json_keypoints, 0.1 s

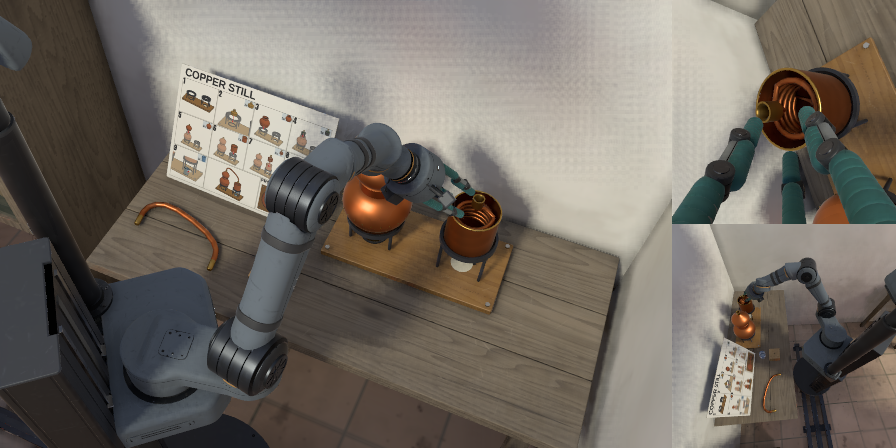R 684 175 1002, 66 4 -75, -33 -88 -33, 42. Base. Camera 171 -600 2121, 18 57 -80, 95 -30 1
{"arm": {"points": [604.9, 170.2, 1091.9, 694.3, 202.2, 1012.3, 674.1, 147.6, 991.6]}, "base": [0.0, 0.0, 0.000]}

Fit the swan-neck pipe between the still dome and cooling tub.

{"arm": {"points": [559.8, 177.7, 1088.1, 644.4, 213.7, 1003.4, 621.2, 151.3, 982.5]}}
